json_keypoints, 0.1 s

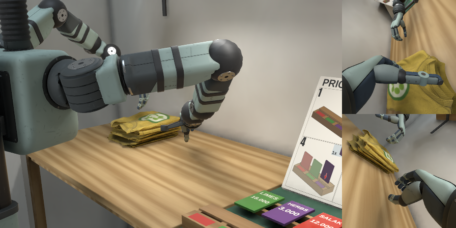R 542 -120 60, 36 31 -88, 66 58 48, 28, tips 13 19 104, 18 60 105, 3 60 105, -10 60 102. L 570 111 126, 0 4 -100, -27 96 4, 57, tips 68 19 82, 18 -51 106, 4 -51 105, -10 -51 102. Base. Camera -589 -969 465, 76 61 -23, 61 -79 -5
{"right": {"points": [498.7, -157.5, 165.2, 526.1, -133.9, 48.2, 558.1, -106.0, 71.3], "thumb": [12.7, 18.8, 104.3], "index": [17.8, 59.9, 105.1], "middle": [3.4, 59.6, 104.8], "ring": [-10.1, 60.3, 102.0]}, "left": {"points": [569.6, 105.8, 245.4, 559.4, 147.9, 127.0, 580.4, 73.7, 124.0], "thumb": [68.1, 18.7, 82.4], "index": [17.8, -51.5, 105.8], "middle": [3.6, -50.9, 105.2], "ring": [-10.5, -50.6, 102.0]}, "base": [0.0, 0.0, 0.000]}

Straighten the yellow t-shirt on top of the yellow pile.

{"right": {"points": [498.7, -157.5, 165.2, 526.1, -133.8, 48.3, 558.0, -106.0, 71.3], "thumb": [12.5, 18.2, 104.3], "index": [18.0, 60.7, 104.5], "middle": [3.4, 59.5, 104.8], "ring": [-10.0, 60.5, 101.9]}, "left": {"points": [573.4, 104.9, 245.8, 562.2, 144.9, 127.4, 584.7, 75.1, 124.4], "thumb": [80.1, 16.7, 71.4], "index": [17.7, -49.7, 105.7], "middle": [3.7, -50.1, 104.8], "ring": [-10.8, -50.5, 101.8]}}
